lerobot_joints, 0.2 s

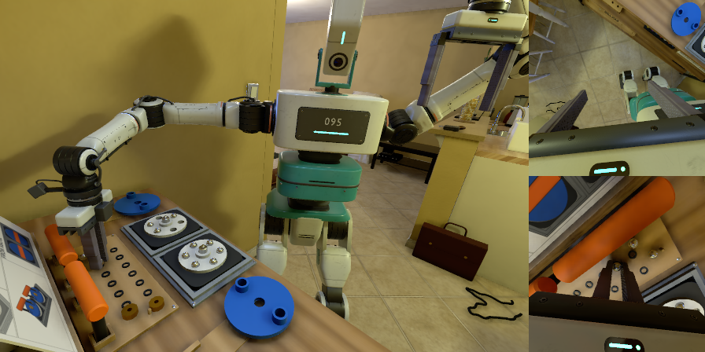R joints 88 85 -101 84 -89 78 -96, 389 -574 826, 0 0 -100, -100 -8 0, 18. L joints 156 44 -105 98 143 -115 60, 294 220 1249, 0 0 -100, 0 -100 0, 128. Torso joints 328. Base. Camera 866 -182 1272, -93 0 -37, -3 100 7
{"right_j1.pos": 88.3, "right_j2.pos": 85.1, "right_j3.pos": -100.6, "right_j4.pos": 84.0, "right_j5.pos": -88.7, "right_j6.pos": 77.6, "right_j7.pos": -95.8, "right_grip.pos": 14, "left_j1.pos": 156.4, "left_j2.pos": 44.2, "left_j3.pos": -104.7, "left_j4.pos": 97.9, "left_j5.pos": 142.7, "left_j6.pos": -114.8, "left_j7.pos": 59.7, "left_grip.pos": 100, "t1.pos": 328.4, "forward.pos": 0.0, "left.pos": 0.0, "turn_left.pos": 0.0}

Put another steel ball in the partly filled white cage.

{"right_j1.pos": 89.9, "right_j2.pos": 85.8, "right_j3.pos": -98.7, "right_j4.pos": 84.9, "right_j5.pos": -89.1, "right_j6.pos": 81.1, "right_j7.pos": -95.7, "right_grip.pos": 9, "left_j1.pos": 156.4, "left_j2.pos": 44.2, "left_j3.pos": -104.7, "left_j4.pos": 97.9, "left_j5.pos": 142.7, "left_j6.pos": -114.8, "left_j7.pos": 59.7, "left_grip.pos": 100, "t1.pos": 328.5, "forward.pos": -0.3, "left.pos": 0.0, "turn_left.pos": 0.0}
